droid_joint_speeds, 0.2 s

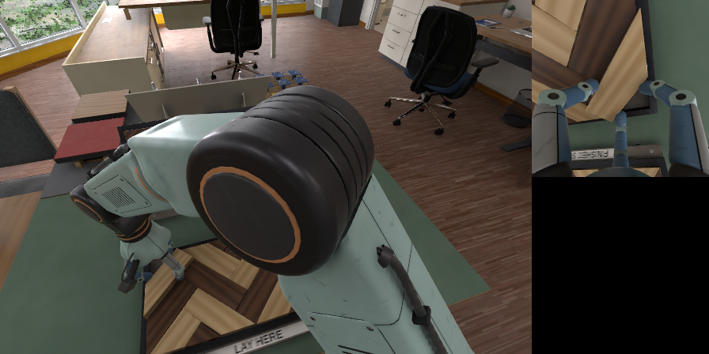R joints -43 28 92 -9 57 3, 356 345 44, -6 -6 -100, 69 72 -9, 61, tips 0 -43 146, 32 19 146, -29 18 146. Torso joints 171. Base. Camera 57 188 601, 66 -19 -72, -27 -96 0

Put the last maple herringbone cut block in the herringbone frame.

[0.01, -0.01, 0.02, 0.00, -0.02, -0.01, 0.68, 0.000, 0.000, 0.000, 0.000, 0.000, 0.000, 0.000, 0.000, 0.000, 0.000, 0.000, 0.000, 0.00]
